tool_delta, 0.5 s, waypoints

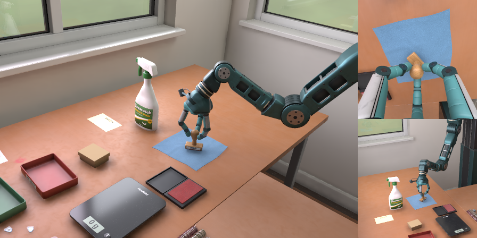R 104 632 1025, 0 100 0, 99 0 16, 27, tips 0 -23 152, 17 10 151, -20 11 152. Camera 703, 4 49 87, 100 -7 0

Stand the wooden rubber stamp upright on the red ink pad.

R477493461500500489485t500507498i495496497m508495496
